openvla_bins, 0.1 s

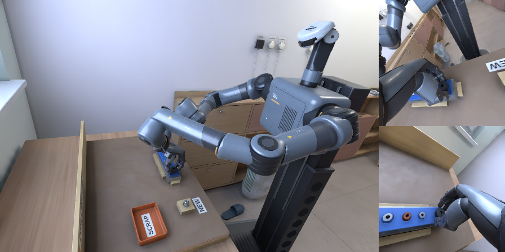R -135 80 982, -12 89 44, -97 -19 12, 28, tips 17 25 124, 26 69 125, 6 70 124, -13 40 67. L -62 170 832, -11 88 47, -70 27 -66, 28, tips 17 -25 123, 26 -70 124, 6 -70 124, -13 -40 66. Base. Camera 637, 12 -88 -46

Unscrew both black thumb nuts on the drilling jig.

128 128 128 128 128 128 58 129 125 128 128 128 128 128 128 128 128 128 128 128 128 128 128 128 128 55 128 128 128 128 128 128 128 128 128 128 128 128 128 128 128
